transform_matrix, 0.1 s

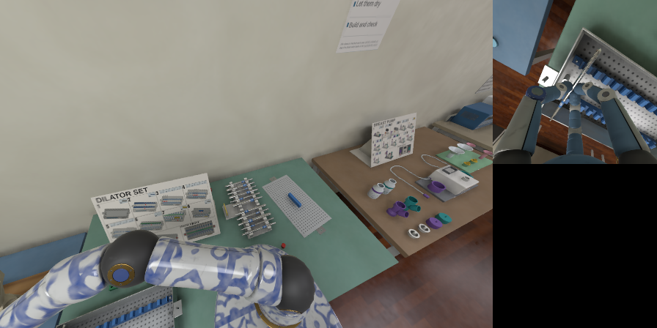R 155 633 70, 0 14 -99, 2 -99 -14, 1, tips 0 -12 146, 5 4 146, -6 4 145. Base. Camera 17 123 768, 67 -25 -70, -34 -94 0
matrix: 1.000 0.017 -0.004 0.155 0.017 -0.990 0.140 0.633 -0.002 -0.140 -0.990 0.070; gripper: 0.001; thumb: 0.000 -0.012 0.146; index: 0.005 0.004 0.146; middle: -0.006 0.004 0.145
base: 0.000 0.000 0.000

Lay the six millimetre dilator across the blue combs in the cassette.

matrix: 0.999 0.044 0.000 0.157 0.043 -0.990 0.137 0.631 0.006 -0.137 -0.991 0.055; gripper: 0.000; thumb: 0.000 -0.001 0.139; index: -0.009 -0.006 0.135; middle: 0.007 -0.004 0.136
